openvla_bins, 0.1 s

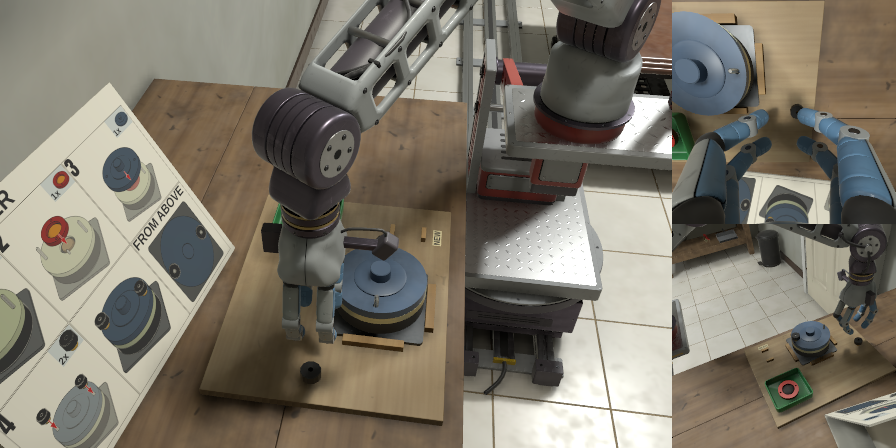R -23 106 790, 2 74 68, -13 67 -73, 31, tips 18 -24 146, 18 23 147, -18 23 146, -18 -23 146. Base. Camera 720, 0 -74 -67

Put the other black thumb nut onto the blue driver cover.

123 136 126 127 100 105 64 128 128 128 128 128 128 128 128 128 128 128 128 128 128 128
